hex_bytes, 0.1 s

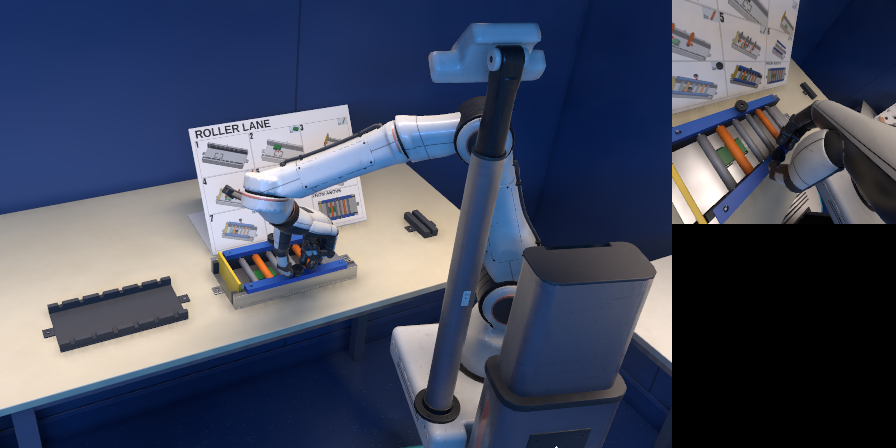R -15 983 1318, 0 100 1, 63 0 78, 35, tips 28 43 175, 34 99 178, 9 99 178, -14 57 94, -30 55 84. Base. Camera 1054, 4 55 84, 100 -7 0

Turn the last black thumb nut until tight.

820816802800800800AD8800800800800800800800800800800800800800800800800800800
